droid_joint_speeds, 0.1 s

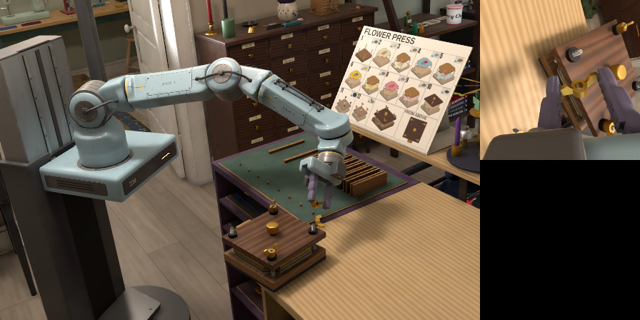R joints -18 78 -41 47 -34 70 25, 777 -100 115, 10 -79 -61, -53 -56 64, 37. Torso joints 569. Base. Camera 1143 -1207 788, -42 80 -42, 90 42 -10

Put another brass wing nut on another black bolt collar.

[-0.06, 0.08, -0.27, 0.10, 0.02, -0.31, 0.82, 0.62, 0.000, 0.000, 0.000, 0.00]
